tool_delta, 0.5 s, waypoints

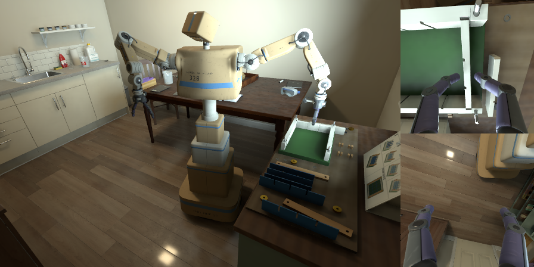R -408 565 1271, 0 100 0, 95 0 -30, 126, tips 0 -74 146, 0 74 147. L 654 618 1161, -2 100 -2, 53 3 85, 27, tips 0 22 146, 0 -22 146. Base. Camera 713, -3 49 87, 100 6 0

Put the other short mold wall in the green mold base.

R500500500 L454545479497499500501t500501500i500499500 B500500500
